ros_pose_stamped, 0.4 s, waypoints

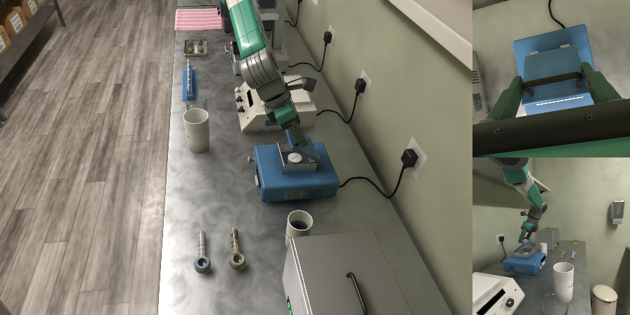R 522 -428 191, 51 0 -86, 1 -100 1, 78. Camera 293 -1120 771, 6 72 -69, 100 -9 0
pose: {position: {x: 0.5218, y: -0.4282, z: 0.1907}, orientation: {x: 0.965, y: 0.007, z: 0.264, w: 0.001}}
gripper: {position: 0.0781}

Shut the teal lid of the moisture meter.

pose: {position: {x: 0.4946, y: -0.4280, z: 0.1514}, orientation: {x: 0.954, y: 0.008, z: 0.300, w: -0.004}}
gripper: {position: 0.0755}
